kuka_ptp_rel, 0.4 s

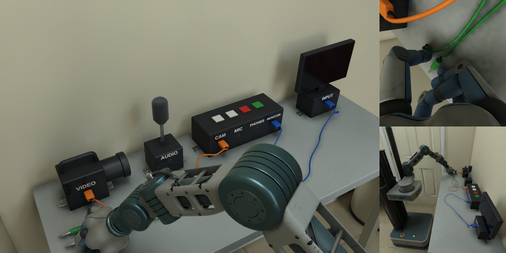R joints -101 70 45 90 -8 6 -138, 521 514 9, 46 44 -77, -89 23 -40, 21, tips 0 -41 157, -15 0 129, 0 -1 149, 22 0 96. Torso joints 511. Base. Camera -98 526 785, 72 -34 -60, -44 -90 -2

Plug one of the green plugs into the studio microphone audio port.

PTP_REL {A1 0.06, A2 0.02, A3 0.06, A4 0.00, A5 -0.05, A6 -0.06, A7 -0.07}
GRIP(14.4)
SET_thumb({thumb_x 0.0, thumb_y 7.5, thumb_z 2.9})
SET_middle({middle_x 0.0, middle_y -3.4, middle_z -2.7})
